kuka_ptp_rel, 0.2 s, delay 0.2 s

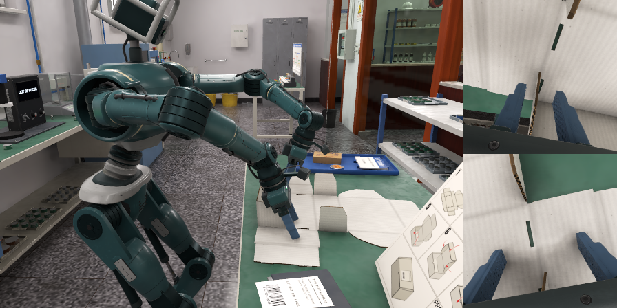R joints 97 37 -124 105 -120 52 -99, 511 -168 18, 41 2 -91, 3 -100 0, 87. L joints 93 13 -114 66 119 -83 48, 480 74 55, -34 -2 -94, 3 -100 1, 34. Torso joints 363. Base. Camera 509 -1020 478, -18 94 -30, 98 18 -2

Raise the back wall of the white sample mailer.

R: PTP_REL {A1 0.07, A2 0.02, A3 0.01, A4 0.06, A5 0.05, A6 0.04, A7 -0.02}
R: GRIP(87.3)
L: PTP_REL {A1 -0.41, A2 -2.73, A3 -0.07, A4 -6.94, A5 -2.95, A6 2.17, A7 -3.61}
